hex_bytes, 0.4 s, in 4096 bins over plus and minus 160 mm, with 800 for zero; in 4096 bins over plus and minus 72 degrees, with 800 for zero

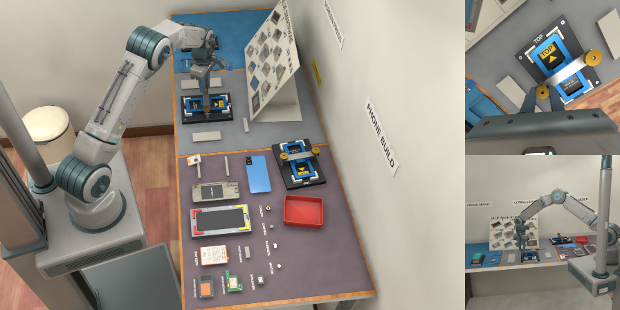R -99 1168 1255, 1 100 0, -43 1 -90, 25. Base. Camera 1238, 0 78 62, 100 0 0

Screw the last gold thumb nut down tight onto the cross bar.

8048028017F4800D8EDC2800800800
